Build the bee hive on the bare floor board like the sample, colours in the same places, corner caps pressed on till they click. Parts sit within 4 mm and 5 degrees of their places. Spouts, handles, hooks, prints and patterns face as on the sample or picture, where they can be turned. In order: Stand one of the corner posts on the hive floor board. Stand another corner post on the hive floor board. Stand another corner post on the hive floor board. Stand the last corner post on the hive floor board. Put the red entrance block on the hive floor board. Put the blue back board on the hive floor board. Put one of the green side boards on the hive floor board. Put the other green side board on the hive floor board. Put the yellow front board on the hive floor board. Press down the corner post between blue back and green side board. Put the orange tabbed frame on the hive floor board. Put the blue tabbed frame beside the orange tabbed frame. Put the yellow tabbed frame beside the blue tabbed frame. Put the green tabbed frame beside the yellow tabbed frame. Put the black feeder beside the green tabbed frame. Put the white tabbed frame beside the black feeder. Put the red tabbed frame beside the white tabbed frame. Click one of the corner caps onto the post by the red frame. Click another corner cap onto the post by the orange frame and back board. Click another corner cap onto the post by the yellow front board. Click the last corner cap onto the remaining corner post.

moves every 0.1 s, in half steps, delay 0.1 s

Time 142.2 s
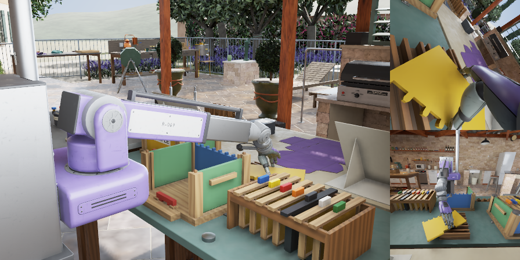C514 R573640621519598495527499596093t497483618i522624608m501623612r487633599l468624576e541585579

R495504493499478502500
R495504493499478502500
R497504492499478502500
R497504492499478502500
R498504493499478502500
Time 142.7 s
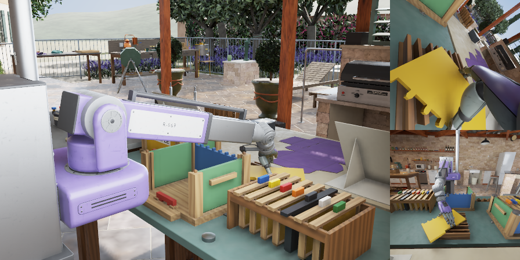C514 R572640620520598499511499599093t498483618i522625608m501623612r487633599l468624576e544585577

R497504495499478502500
R498504493499478502500
R498504493499478502500t498507502
R500504494497478500500
R500506494497478500500
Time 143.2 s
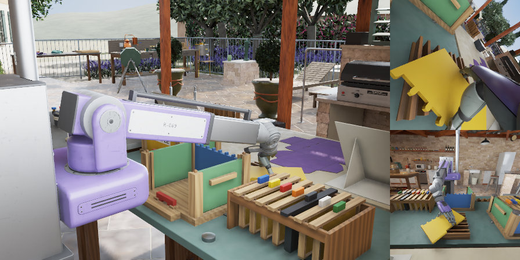C514 R571640619519598502495499600093t499484619i522624608m501622612r487633599l468624576e547585575

R500506494497478500500
R500506494497478500500
R500506494497478500500
R501506493497478500500
R501506493496478502500
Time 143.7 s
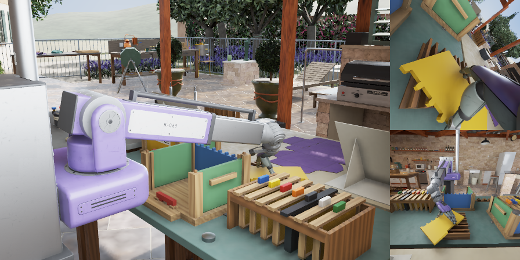C514 R571640618519598506479499598093t499486620i521624608m500621612r487633599l468624576e551585574

R500506494496478502500
R500506494497478500500
R500506494497476500500
R500506494497476500500
R500506494497478500500
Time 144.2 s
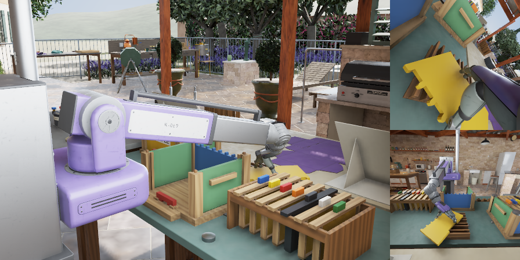C514 R571640617518598509463498593093t499486619i521624608m500622612r487633599l468624576e556585574

R500506494497478500500
R498504493496476499500
R498504493496476499500
R498506493496478499500
R500506494497480500500
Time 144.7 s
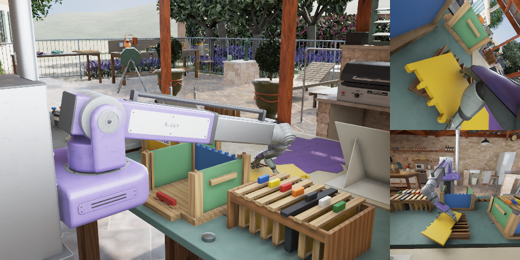C514 R571640616516598511449499586093t499485619i521624608m500622612r487633599l468624576e560585574

R500506494497484500500
R498506496496488499500
hold
hold
hold
Rt498496498i501504497m500508496
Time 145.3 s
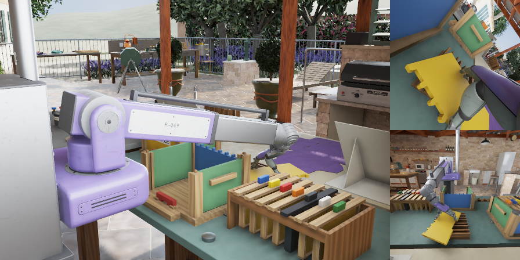C514 R571640616515598512442498581093t498486619i521624608m499623612r487633599l468624576e563585575

Rt496492495i503504497m502508496
Rt494489493i505503498m506503500
R498502499t494491494i506502498m506498503
R498500499498498499500t497495496i506502498m506497503
Rt500500499i503503498m505497503
